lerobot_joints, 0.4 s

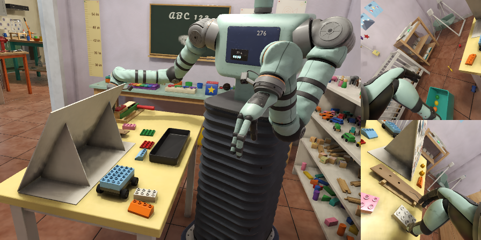R joints -17 39 42 80 95 -80 -31, 247 -633 70, -1 0 -100, 100 10 -1, 50, tips 13 8 104, 18 71 106, 4 71 105. L joints 28 -6 2 122 41 -136 52, 471 172 244, 0 0 -100, -100 0 0, 81, tips 13 10 103, 18 -89 104, 3 -90 105. Torso joints 276. Base. Camera 938 341 457, -75 -57 -33, -61 79 5
{"right_j1.pos": -16.6, "right_j2.pos": 39.4, "right_j3.pos": 41.9, "right_j4.pos": 80.4, "right_j5.pos": 95.1, "right_j6.pos": -79.9, "right_j7.pos": -31.2, "right_grip.pos": 62, "right_thumb_x.pos": 12.8, "right_thumb_y.pos": 8.2, "right_thumb_z.pos": 104.2, "right_index_x.pos": 17.8, "right_index_y.pos": 70.8, "right_index_z.pos": 105.6, "right_middle_x.pos": 3.6, "right_middle_y.pos": 70.7, "right_middle_z.pos": 105.5, "left_j1.pos": 28.5, "left_j2.pos": -6.1, "left_j3.pos": 2.3, "left_j4.pos": 122.2, "left_j5.pos": 41.3, "left_j6.pos": -136.0, "left_j7.pos": 51.8, "left_grip.pos": 100, "left_thumb_x.pos": 12.7, "left_thumb_y.pos": 10.3, "left_thumb_z.pos": 103.3, "left_index_x.pos": 17.8, "left_index_y.pos": -89.0, "left_index_z.pos": 104.3, "left_middle_x.pos": 3.4, "left_middle_y.pos": -89.5, "left_middle_z.pos": 105.2, "t1.pos": 276.4, "forward.pos": 0.0, "left.pos": 0.0, "turn_left.pos": 0.0}

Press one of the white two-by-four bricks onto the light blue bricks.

{"right_j1.pos": -15.3, "right_j2.pos": 38.1, "right_j3.pos": 41.3, "right_j4.pos": 77.7, "right_j5.pos": 93.5, "right_j6.pos": -78.0, "right_j7.pos": -34.3, "right_grip.pos": 62, "right_thumb_x.pos": 12.9, "right_thumb_y.pos": 8.2, "right_thumb_z.pos": 104.2, "right_index_x.pos": 17.8, "right_index_y.pos": 70.9, "right_index_z.pos": 105.7, "right_middle_x.pos": 3.6, "right_middle_y.pos": 70.5, "right_middle_z.pos": 105.5, "left_j1.pos": 28.5, "left_j2.pos": -6.1, "left_j3.pos": 2.3, "left_j4.pos": 122.2, "left_j5.pos": 41.3, "left_j6.pos": -136.0, "left_j7.pos": 51.8, "left_grip.pos": 100, "left_thumb_x.pos": 12.7, "left_thumb_y.pos": 10.3, "left_thumb_z.pos": 103.3, "left_index_x.pos": 17.8, "left_index_y.pos": -89.0, "left_index_z.pos": 104.3, "left_middle_x.pos": 3.4, "left_middle_y.pos": -89.5, "left_middle_z.pos": 105.2, "t1.pos": 276.5, "forward.pos": 0.1, "left.pos": 0.0, "turn_left.pos": 0.0}
